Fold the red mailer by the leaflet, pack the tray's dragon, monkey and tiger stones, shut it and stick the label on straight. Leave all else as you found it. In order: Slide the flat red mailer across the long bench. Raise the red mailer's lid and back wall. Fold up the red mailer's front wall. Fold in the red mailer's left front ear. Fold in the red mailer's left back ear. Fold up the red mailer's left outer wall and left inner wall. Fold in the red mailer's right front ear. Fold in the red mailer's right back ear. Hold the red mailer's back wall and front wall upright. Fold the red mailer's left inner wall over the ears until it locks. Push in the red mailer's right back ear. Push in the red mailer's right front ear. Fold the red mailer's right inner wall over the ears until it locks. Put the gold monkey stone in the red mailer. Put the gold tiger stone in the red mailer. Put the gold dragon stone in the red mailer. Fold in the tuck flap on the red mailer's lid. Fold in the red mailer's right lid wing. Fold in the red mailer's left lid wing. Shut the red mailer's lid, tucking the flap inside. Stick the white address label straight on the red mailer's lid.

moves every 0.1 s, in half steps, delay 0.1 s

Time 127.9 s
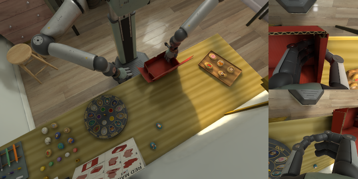C570 R477713346532593519580462547000t500500645i523511608m500511608r477511609e387627353 L566740399507600502590493544004t500519645i523496644m500498644r477500644e611627432

hold
R503498502
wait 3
Rt500496502i500501504m500501504r500501504
Rt500478507i500510521m500509521r500510521
Rt500454508i500533537m500533537r500534537
Rt500438502i500550533m500550533r500550533
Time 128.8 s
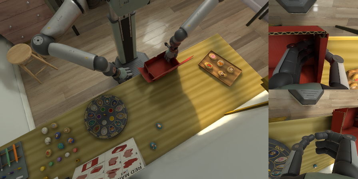C570 R477713347532593519580462547020t500483651i523521630m500521630r477521630e387627353 L566740399507600502590493544004t500519645i523496644m500498644r477500644e611627432

Rt500442495i500552517m500552517r500552517
Rt500460491r500534502
hold
Rt500491496i500505499m500505499
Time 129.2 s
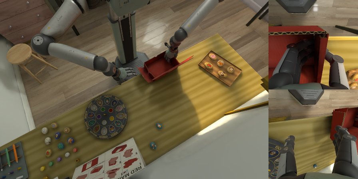C570 R477713347532593519580462547124t500430648i523571647m500571647r477571648e387627353 L566740399507600502590493544004t500519645i523496644m500498644r477500644e611627432

hold
R503502502501500498500t500502500i500497500m500497500r500497500
R505506503502500497500t500506500i500493500m500493500r500493500
R508510502503500495500t500509500i500490500m500490500r500490500
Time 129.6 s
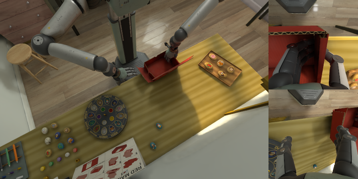C570 R478714347534592520579461546124t500428646i523570647m500570647r477569647e386628353 L566740399507600502590493544004t500519645i523496644m500498644r477500644e611627432

R510514503503500495500t500510499i500490499m500490499r500490499
R510516506504498493500t500509499i500490499m500490499r500490499
R513516505504498493500t500507500i500490500m500490500r500490500
R513520505505500491500t500506499i500489500m500489500r500489500
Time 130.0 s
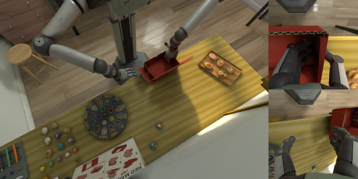C570 R479717347537590523577456546103t500438645i523558647m500559647r477558646e386629353 L566740399507600502590493544004t500519645i523496644m500498644r477500644e611627432

R515522506506500490500t500506499i500489500m500489500r500489500
R515522506506500490500t500507499i500488500m500488500r500488500
R518524505506500490500t500508500i500489500m500488500r500488500
R519526506506500490500t500509500i500488500m500488500r500488500
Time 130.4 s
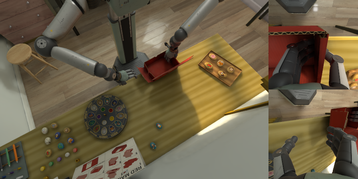C570 R482722348544586526574449544083t500445645i523545647m500545647r477545646e387632354 L566740399507600502590493544004t500519645i523496644m500498644r477500644e611627432

R518526505506500490500t500510500i500489500m500489500r500495500
R515524506506500490500t500510500i500495500m500495500r500495500
R515520506505500491500t500510500i500496500m500496500r500496500
R515518506504500493500t500510500
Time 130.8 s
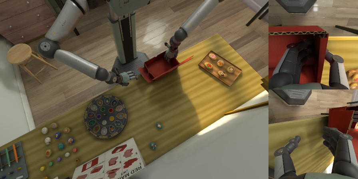C570 R486727349550581530569441542062t500455645i523535647m500535647r477536646e388635354 L566740399507600502590493544004t500519645i523496644m500498644r477500644e611627432

R514516508504500493500t500501500i500499500m500499500r500499500e506506497
R514512508505500491500t500507499i500495499m500495499r500495499
R518506508506500490500t500501500i500499500m500499500r500499500
R528500516510500483500t500505500
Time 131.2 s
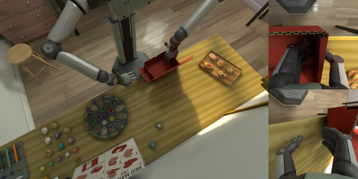C570 R489730351555576533565435539053t500461645i523532646m500532646r477532646e389637353 L566740399507600502589493544004t500519645i523496644m500498644r477500644e611628432

R543492526516500472500t500508499i500497500m500497500r500497500
R554484535518500469500t500517497i500492499m500492499r500492499
R559478538518502471500t500501500i500501500m500501500r500501500
R558476535514502478500
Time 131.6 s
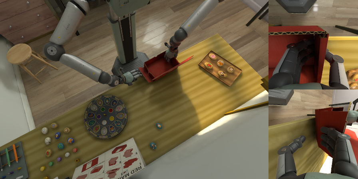C570 R499728357569560541551420531039t500471644i523528646m500528646r477528646e391642354 L566740399507600502589493544004t500519645i523496644m500498644r477500644e611628432

R560476536509500484500r500506501
R560476536505500491500
R561480539e530512487
R557488537494500510500m500501500r500503500
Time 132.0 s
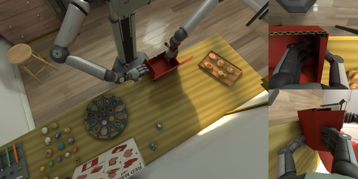C570 R512722364574550545543413526048t500466645i523532647m500532646r477532646e394647353 L566740399507600502589493544004t500519645i523496644m500498644r477500644e611628432

R548496529483500527500
R537500523476500539500
R530504519471500548500
R523508515470500550500r500499500
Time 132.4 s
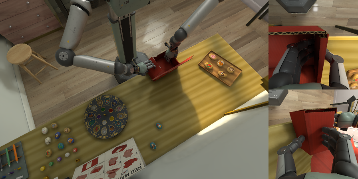C570 R520722370562570537560428536049t500466645i523532647m500532646r477534646e404646348 L566740399507600502589493544004t500519645i523496644m500498644r477500644e611628432

R519512511471500548500i500501500
R516520509473500544500i500497500m500497500r500497500
R512530507477500542500i500495500m500495500r500495500e623480481
R507534504479500538500e617486492
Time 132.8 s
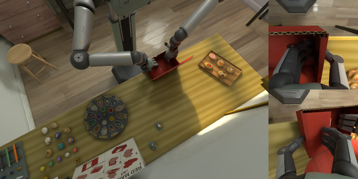C570 R523726371534592520579461547049t500464645i523532646m500532646r477533646e426643341 L566740399507600502589493544004t500519645i523496644m500498644r477500644e611628432

R503534502480500532500i500501500m500501500r500495500
R502532501481500530500r500495500
R499532502483500530500i500500501m500501500r500501500e593492513
R497530501485500526500t500506500i500496500m500496500r500498500e584486514
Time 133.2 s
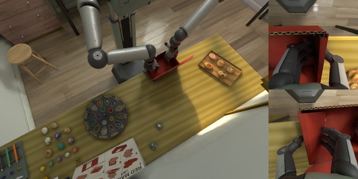C570 R524732371512599506585487551048t500465645i523531646m500531646r477528646e449641341 L566740399507600502589493544004t500519645i523496644m500498644r477500644e611628432

R497524498488500521500e570482514
R497518498491500516500t500505499i500496499e552488513
R497514498492500514500t500505499i500496499m500496499r500496499e545492514
R497510498497500505500i500496500m500496500e520488504
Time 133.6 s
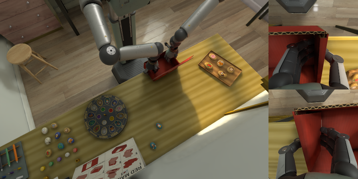C570 R523738370496600498586505551039t500470644i523527646m500527646r477527646e466637344 L566740399507600502590493544004t500519645i523496644m500498644r477500644e611627432

R497504498504500493500r500497500e483486490
R493498496509500484500t500503500i500497500m500497500r500497500e452494483
R493496496511500481500i500497500m500497500r500497500e433506481
R494496494512500479500t500503500i500496500m500496500r500497500e424518485
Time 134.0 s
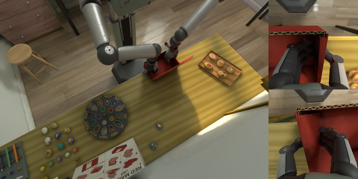C570 R522738370503600501586497551034t500473644i523525646m500525646r477525646e462635342 L566740399507600502590493544004t500519645i523496644m500498644r477500644e611627432

R494498494513500480500t500503499i500496499m500496499r500496499
R493498496513500480500t500504499i500495499m500495499r500495499
R493498496510500483500t500505499i500495499m500495499r500495499
R495498497507500488500t500505499i500495499m500495499
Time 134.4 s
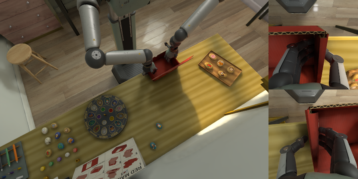C570 R521738369517598510584480550028t500476643i523522646m500522646r477522646e447639340 L566740399507600502590493544004t500519645i523496644m500498644r477500644e611627432

Rt500505499i500494499m500494499r500495499
Rt500505499i500493499m500493499r500494499
Rt500505499r500494499
Rt500506498i500493498m500493498r500493499
Rt500508498i500492498m500492498r500493499
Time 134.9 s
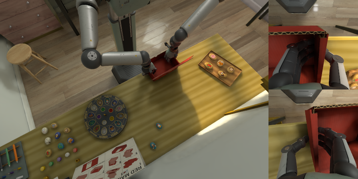C570 R521737369521597512583476550022t500480643i523520647m500520646r477520646e442639340 L566740399507600502590493544004t500519645i523496644m500498644r477500644e611627432

Rt500509498i500491498r500492499
R498498499502500497500t500510497m500491498r500492498
R497496498505500491500i500491497r500491497
R497494498507500488500t500511496i500490497m500491497
R497492496507500488500t500512496m500490497r500491497
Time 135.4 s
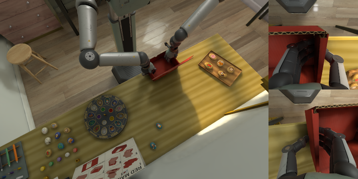C570 R521737369526595515582470549021t500481643i523519647m500519647r477519647e437640340 L566740399507600502590493544004t500519645i523496644m500498644r477500644e611627432

R497492496507500488500t500512495m500490496r500490496
R499492497506500490500t500512495i500489496m500489496
R499494497504500493500t500514495i500487496m500487496r500488496
hold
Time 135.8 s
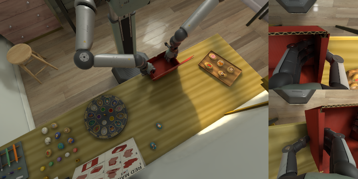C570 R520736369531593519580464548017t500483642i523518647m500518646r477518646e432641340 L566740399507600502590493544004t500519645i523496644m500498644r477500644e611627432

Rt500514495i500488496r500489497
Rt500516494i500488496m500489496r500489497
Rt500517493m500489496r500489497
R502496501
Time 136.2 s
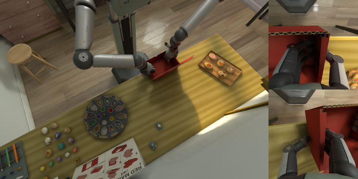C570 R520736369532593519580463548013t500484643i523515646m500515646r477515646e431641340 L566740399507600502590493544004t500519645i523496644m500498644r477500644e611627432

Rt500519492i500488496m500488496r500489496
hold
R502498501500500500500t500521491i500488496m500488496r500489496
R503494502495500509500t500522490r500488496
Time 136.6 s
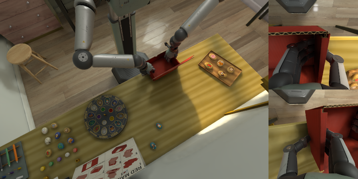C570 R520736369532593519580463548010t500485643i523512646m500512646r477512646e431641340 L566740399507600502590493544004t500520645i523496643m500498644r477500644e611627432

R505492503490500517500t500522489i500488496m500488496
R509492505488500521500t500523488i500488495r500489495
R507492504487500523500t500524488m500489496r500489496
R507492504488498518500
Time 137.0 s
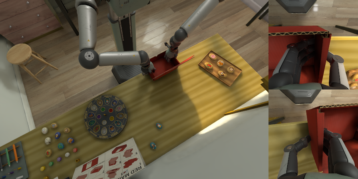C570 R520735369520597512584476550005t500486643i523509645m500509645r477509645e439639339 L566740399507600502590493544004t500520645i523496643m500498644r477500644e611627432

R505496503490500513500
R505498503
R503498504498500503500
Rt500524486i500491496
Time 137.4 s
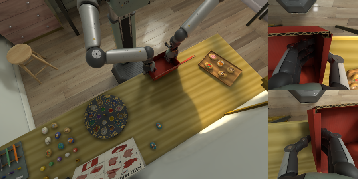C570 R520734369513599507585486550004t500487643i523509645m500509645r477509645e448637340 L566740399507600502590493544004t500520645i523496643m500499643r477500644e611627432

hold
hold
R503508504497500505500
R504518505494500510500e542498507
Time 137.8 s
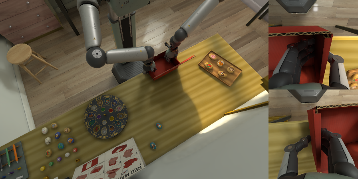C570 R520734369512599506585487551004t500487643i523509645m500509645r477509645e449637340 L566740399507600502590493544004t500520645i523496643m500499643r477500644e611627432

R505520503493500512500
R505520503492498514500
R504520505493500512500
R504518505493500512500
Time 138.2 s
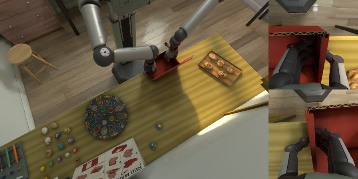C570 R520738369503600501586497551003t500487643i523508644m500508645r477508645e457637341 L566740399507600502589493544003t500519645i523496643m500499643r477500644e611627432

R504524505493500512500t500523487i500492498
R504530505494500510500t500522488i500489496m500489496r500489496
R504530505
R503530504500500504500e520508509
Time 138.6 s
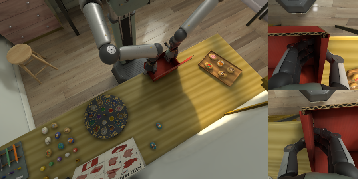C570 R520739369496600496586506551003t500487642i523508644m500508644r477508644e465637344 L566740399507600502589492544003t500519645i523496643m500499643r477500644e610627432

Re517504507
hold
hold
R501514503t500522490i500491497m500491497r500491497 L502514505
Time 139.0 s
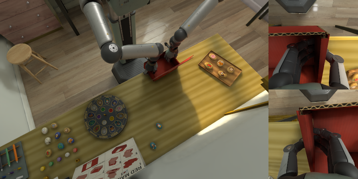C570 R521739369494600496586507551003t500486642i523507644m500507644r477507644e467635344 L566740399507600502589492544003t500519645i523496643m500499643r477500644e610628432

R502504501t500520491i500492497m500492497r500493497e509490500 L501506503
R501502494t500518492i500493498m500493497r500493497e510478499 L498502495t500479491i500505499m500507498r500505498
R500500484t500518492r500494497e504478497 L498500483
R497500473t500517493i500494498 L497502469
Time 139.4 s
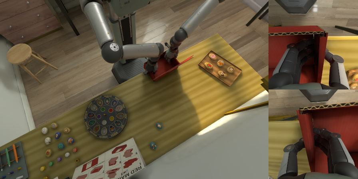C570 R521739367494600497586507551004t500486643i523508645m500508645r477508645e468632343 L567740398507600503589493544004t500519645i523495644m500498645r477500645e610627431

R495502463500502500500t500516493m500494497 L496502459500502500500
R494502458 L492502452
R494502453t500515493 L493502448e477500471
R494502453498502499500t500515494r500494498 L494502449497502501500e475498470
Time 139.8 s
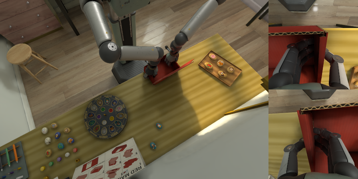C570 R520739358494600497586506550004t500486643i523508645m500508645r477508645e465630342 L566740388507600504590492543004t500519645i523495645m500498645r477499645e606627426

R497502452 L495502447497504501500
R496500454m500494498e492508498 L496502450t500480492i500507497
R498502455 L495502451
R497502464500502500500 L496502459500502500500
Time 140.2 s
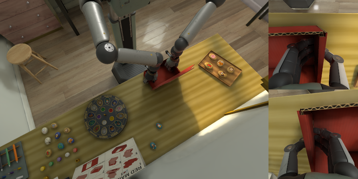C570 R520739349494600497587507550005t500486643i523508645m500508645r477509645e462630341 L566740379506600503590493542004t500519645i523495645m500498645r477499645e602627422

R497502473t500511495i500495498m500495498r500495498 L495502468t500485494i500505498m500505498r500504498
R497502485t500504498i500498499m500498499r500498499 L496502479t500495498i500502499m500502499r500501499
Rt500499500i500501500m500501500r500501500 Lt500501500i500499500m500499500r500499500
hold
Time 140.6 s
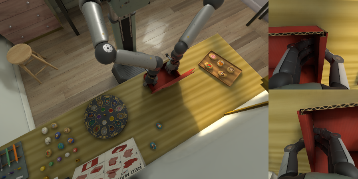C570 R519739344494600497587506549006t500485643i523508645m500509645r477509645e461630341 L566740373507600503591493542005t500520645i523495645m500498645r477499644e599627418

Ri500501500m500501500r500501500 Li500498500m500498500r500499500
Rt500499500i500501500m500501500r500501500 Lt500500499r500498500
Rt500497500i500503500m500503500r500503500 Lt500502500i500496501m500496501r500496501
Rt500492501i500510501m500510501r500509501 Lt500506500i500488502m500488502r500488502
Rt500489501i500511501m500511501r500511501 Lt500510500i500482502m500483502r500479502
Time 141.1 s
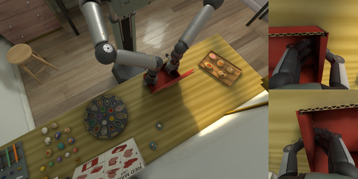C570 R519739344494600497587507549010t500483644i523510645m500511645r477511645e461630341 L566740373506600503591493541008t500522645i523494644m500497644r477498644e599627418

Rt500489501i500510501m500510501r500509501 Lt500507500i500478502m500479502r500478502
Rt500495501r500506501 Lt500503500i500480502m500477501r500475501
Rt500500501m500505501r500504501 Lt500499500i500483502m500479501r500479501
Rr500504500 Lt500497500i500487502m500483501r500483501
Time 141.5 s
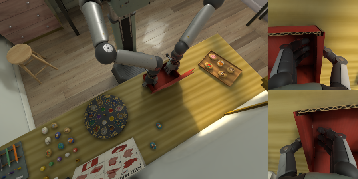C570 R519739344494600497587507549030t500473645i523521646m500521646r477520646e461630341 L566739373507600503591493541032t500530645i523478645m500480645r477480645e599627418

Rt500502500m500503501r500504501 Lm500489502
Rm500503501 Lt500496500i500492502m500493502r500493502
Rm500504501r500503501 Li500494503m500496503r500496503
Li500496503m500498503r500499503
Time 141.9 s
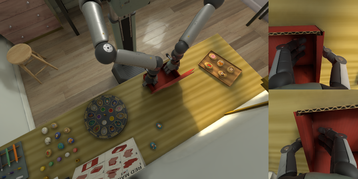C570 R519739344494600497587507549030t500475645i523522646m500522647r477523647e461630341 L566739373506600503591493541040t500527645i523471646m500469645r477468645e599627419

Ri500501500 Lm500500503r500501503
Lt500499500i500498502m500500502r500502502
Lm500501502r500502502
Li500499501m500501501r500502501
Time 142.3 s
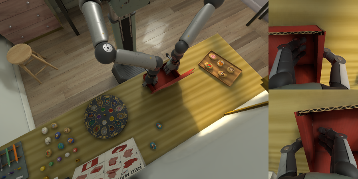C570 R519739344495600497587506549031t500475645i523523646m500523647r477524647e461630341 L565739373506600502591494541035t500525645i523473647m500472647r477471647e599627419

Li500499501m500501501r500503501
R500500500 L503510504i500500501m500501500r500503500
R500490500r500501500 L503500504m500502500r500504500
R499476502m500502500 L504486505i500501500m500502500
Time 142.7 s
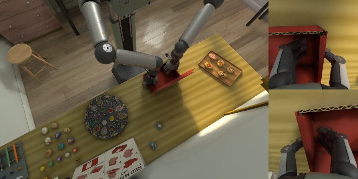C570 R519739344495600497587506549032t500475645i523523646m500524647r477524647e461630341 L565739373505600502591494541033t500525645i523474648m500474648r477473648e599627419

R501448503m500499500r500499500 L503454504m500502499r500503499
R498424503 L500422504i500503499m500502499
R495420502m500498500e490446494 L507404513i500503499e516438516
R490430497501500498500r500499500e488440493 L515402522i500502499
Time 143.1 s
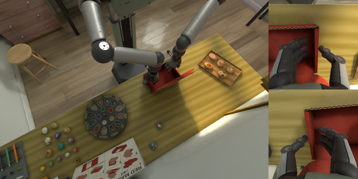C570 R519727344495600496587506549032t500475645i523523646m500524647r477524647e459624340 L566727373506600503591493541031t500525645i523475648m500477647r477477647e601621420

R480452491504500493500e464454491 L519420524
R469476485508500490500 L517444523e512446520
R475492488 L508472514e501464507
R489498496502500497500 L503490504e499486502
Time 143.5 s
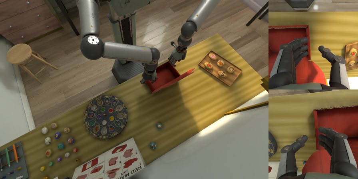C570 R515718342499600500587501549031t500475645i523523646m500523647r477523647e451615338 L570712378506600502591493541030t500525645i523477647m500477647r477477647e606608426

hold
L501500503
hold
hold
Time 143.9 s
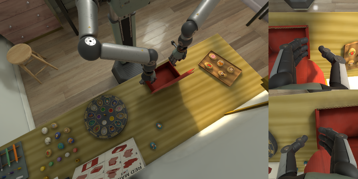C570 R514718341500600500587500549031t500475645i523523646m500523647r477523647e448615337 L570712378506600503591493541030t500525645i523477647m500477647r477477647e606606426

R495500502
R495500502 L499498502
hold
hold
